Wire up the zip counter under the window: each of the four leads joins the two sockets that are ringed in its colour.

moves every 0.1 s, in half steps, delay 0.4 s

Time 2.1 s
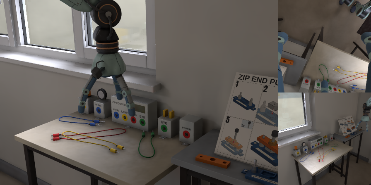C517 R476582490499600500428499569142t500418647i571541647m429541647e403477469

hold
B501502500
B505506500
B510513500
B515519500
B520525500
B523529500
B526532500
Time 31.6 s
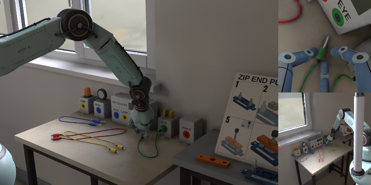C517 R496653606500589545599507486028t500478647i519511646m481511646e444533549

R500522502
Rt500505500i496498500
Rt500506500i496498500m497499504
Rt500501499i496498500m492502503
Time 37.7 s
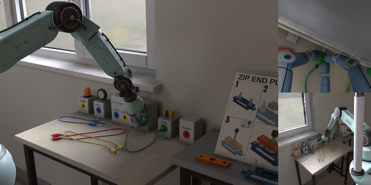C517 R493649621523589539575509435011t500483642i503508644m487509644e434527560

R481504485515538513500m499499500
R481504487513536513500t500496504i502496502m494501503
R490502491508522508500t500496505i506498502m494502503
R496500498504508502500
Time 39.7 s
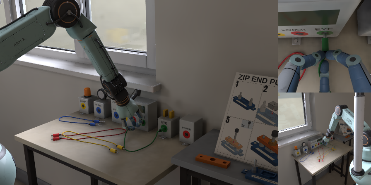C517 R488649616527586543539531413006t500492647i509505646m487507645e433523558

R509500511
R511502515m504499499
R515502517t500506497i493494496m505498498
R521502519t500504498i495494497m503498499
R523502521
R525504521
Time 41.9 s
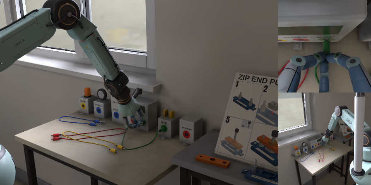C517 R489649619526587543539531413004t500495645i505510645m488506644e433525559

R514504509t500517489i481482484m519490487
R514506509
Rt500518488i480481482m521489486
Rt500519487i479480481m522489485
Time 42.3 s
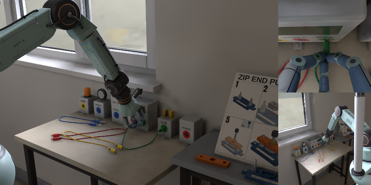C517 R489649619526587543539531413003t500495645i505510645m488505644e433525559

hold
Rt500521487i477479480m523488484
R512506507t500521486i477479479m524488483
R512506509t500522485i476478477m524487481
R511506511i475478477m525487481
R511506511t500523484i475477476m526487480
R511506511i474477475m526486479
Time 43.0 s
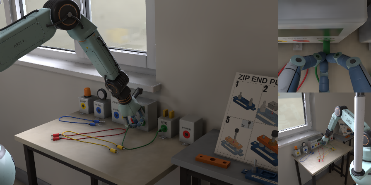C517 R489649619526587543540531414003t500495645i504510645m489505644e433525559

R513508511t500524483i474476474m527486478
R516508509t500524482i474475473m526486478
Ri473475472
Rt500525481i472474471m527485477
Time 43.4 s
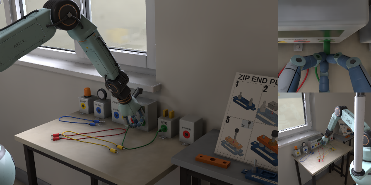C517 R489649620526587543540531413001t500496645i503511644m491504643e433526560

Rt500526481i472474470m527485476
Rt500526480i471473469m528485475
Rt500527479i471473468m529485474
R513508511i470473467m529484473
R513506513t500528478i470472466m530484472
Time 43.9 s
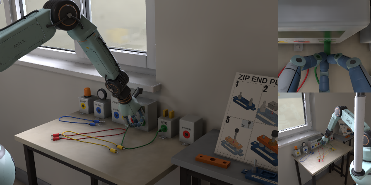C517 R489649620526587543540531414001t500496644i503512644m492504643e433526560

R515508513t500528477i469472465m530484471
hold
R515510513
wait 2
R512508509t500524481i470476469m527485476
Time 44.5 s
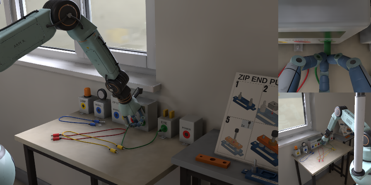C517 R489649620526587542540530413000t500496644i502512644m492504642e433526560

R506504504t500509492i484485486m514493490
R504504502t500489501i505498500m496503502
R500502500t500482503i514504503m489507504
R498500502t500481503i517505503m488510505
R498500502i517504504m489509504
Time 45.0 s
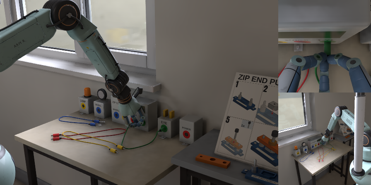C517 R489649620526587542540530413001t500496644i502512644m492504642e433526560

R496502498t500496501i510498502m489508504
R496502494t500501500i503496500m488508504
R494494492m495503502
R489484489i498498500m502498500
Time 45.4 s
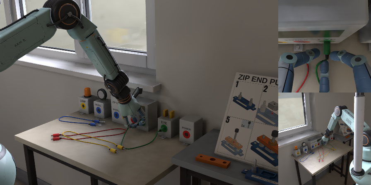C517 R489649620527586543539531413022t500479646i514514646m487508644e433525560

R477474487500498502500m504496499
R465468486498494502500i499500500m504497499
R456470494492470496500
R452476505487442487500
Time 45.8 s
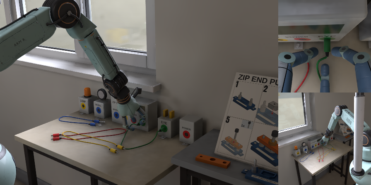C517 R488648619527586543539531413033t500478647i520511646m476515648e433524559

R453482515483418477500
R457486520482404473500
R461492522482398471500
R465494524484398469500
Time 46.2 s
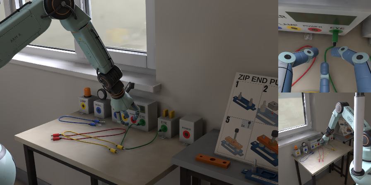C517 R480641617522587543553527419029t500478647i519511647m480511647e429516557

R466496526484396469500
R466496526486396471500
R468498526486396471500
R468500526488398469500
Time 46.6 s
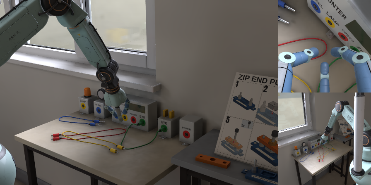C517 R470639621510590543596502474028t500478647i519511647m480511647e426513558

R468500528488396469500
R468500528488396471500
R470502528488396471500
R470502528488396471500
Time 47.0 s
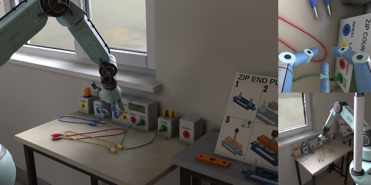C517 R463638626499593537584481550028t500478646i519511647m480511647e424515561

R470504528486396473500
R472504528486396473500
R472504530483396475500
R472506530481396477500
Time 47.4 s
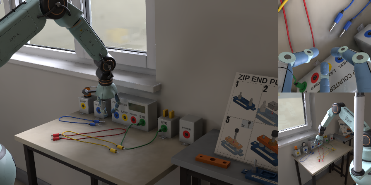C517 R456639632496596526518475595028t500478646i519511647m480511647e421517566

R472506528481396477500
R472508528481398477500
R472508528477398479500
R472510528473398478500
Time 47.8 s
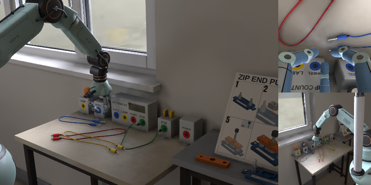C517 R450639637499599512441490580028t500478646i519511647m480511647e416521572

R474512529471400480500
R474514529469402480500
R476516527467402480500
R477518525463406482500
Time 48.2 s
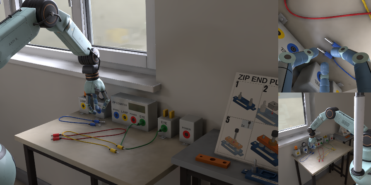C517 R445641643511599500402511515028t500478646i519511647m480511647e410526579

R481518523463416484500
R487520521467428486500
R493522516479450489500
R495522512488472493500
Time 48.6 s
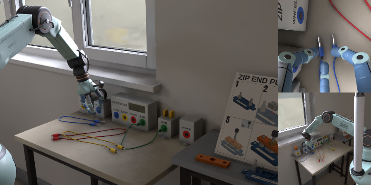C517 R440644648529595491421518441028t500478646i519511647m480511647e402532586

R498514508494488498500
hold
hold
hold
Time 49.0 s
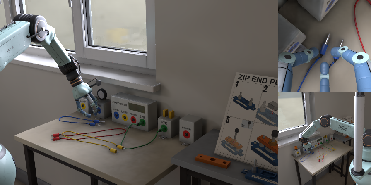C517 R438648652543590488458508410028t500478646i519511647m480511647e396540591

R509510488
R515520481500502498500
R511524487
R502524496
R500524500
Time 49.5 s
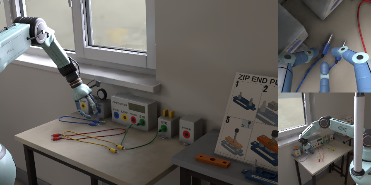C517 R438649653544589488461507408028t500478646i519511647m480511647e395542592

R500522500
R500522500
R502524498t500505500i496497500m500498502
R502522498m498499503
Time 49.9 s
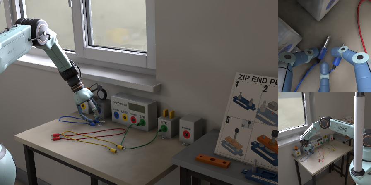C517 R440654650544589487460507409028t500478646i519511647m480511647e396544592

Rt500505500m496500504
Rt500501500i495498500m491502504
R502514496i496498500
R502516496t500499500i496498500
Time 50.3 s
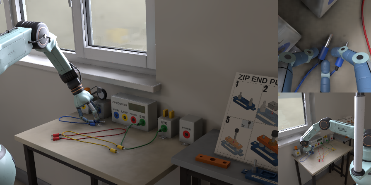C517 R439657651544589488460507409021t500479646i519511647m491508642e396547593

Ri495497500
hold
R502514496i495497500
R502512496t500506498i492495495m498498501
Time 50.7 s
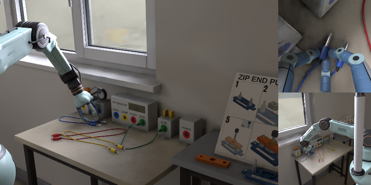C517 R439657651544589489460508409014t500481647i513508647m493507642e396547593

R502510498t500519491i477487483m514490491
R502498498t500530481i467480467m526483477
R502486496t500533477i467479465m530481471
R502472498t500530480i469480467m527482475
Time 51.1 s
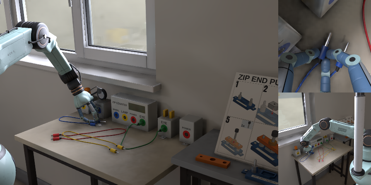C517 R439657651545589489460508409011t500480646i510506647m493507642e396547593

R498468500t500524486i474482476m521485483
R498478502t500522488i476483478m519485485
hold
hold
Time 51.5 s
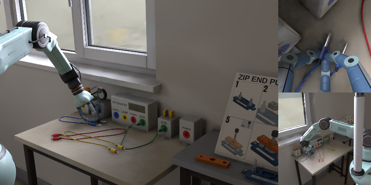C517 R440656651544589488460507409005t500483645i504505644m494506641e396546592

R494484496502504502500
R490468491506510504500
R490470491515530511500
R494482494527554518500
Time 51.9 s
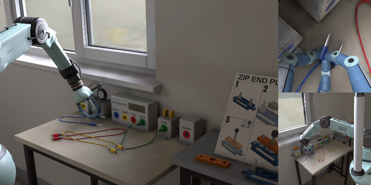C517 R440652651544589488460507409005t500483645i505505645m494506642e396542592

R498488498535574524500
R498490498535582526500t500524487i474483476m521485482
R498492498532586528500t500527484i471481471m524483478
R498494498530588528500t500530481i468479466m527481473
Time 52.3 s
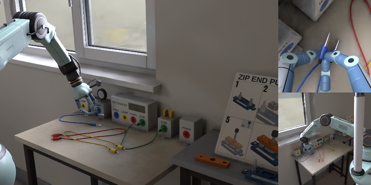C517 R438647649539591488450511414005t500483645i505505645m494506642e397537590

R500496498526590530500t500531479i467478464m528481471
R498496498524590531500m528481472
R498498498520592531500
R498500496516592533500
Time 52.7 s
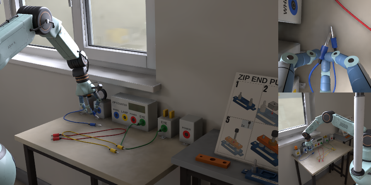C517 R436645649517598496409514460005t500483645i505505645m494506642e403532586

R498498498514592533500
R498498498512594535500t500530480
R498502498508594537500
R498502498506592536500
